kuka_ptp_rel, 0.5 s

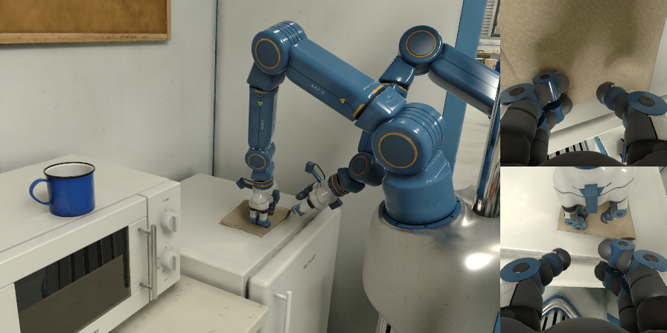R joints -47 71 13 119 37 -56 46, 321 260 964, 62 46 -63, 70 -70 18, 26, tips 0 -25 116, 15 24 117, -15 23 117. L joints 33 44 0 113 22 7 78, 433 322 888, 26 -22 -94, 66 -67 34, 26, tips 0 25 116, 15 -23 117, -15 -24 117. Torso joints 287. Camera -715 722 1426, 91 -27 -31, -27 -96 5

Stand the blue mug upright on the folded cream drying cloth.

R: PTP_REL {A1 -2.75, A2 3.88, A3 -4.78, A4 -0.62, A5 -7.94, A6 -5.98, A7 -2.91}
R: GRIP(13.0)
R: SET_thumb({thumb_x 0.0, thumb_y 6.0, thumb_z -1.9})
R: SET_index({index_x 0.0, index_y -4.3, index_z -0.8})
R: SET_middle({middle_x 0.0, middle_y -5.6, middle_z -1.8})
L: PTP_REL {A1 -4.94, A2 -4.49, A3 -6.90, A4 2.21, A5 -5.53, A6 3.45, A7 6.37}
L: GRIP(12.8)
L: SET_thumb({thumb_x 0.0, thumb_y -6.2, thumb_z -2.3})
L: SET_index({index_x 0.1, index_y 4.7, index_z -1.7})
L: SET_middle({middle_x -0.3, middle_y 5.4, middle_z -1.8})
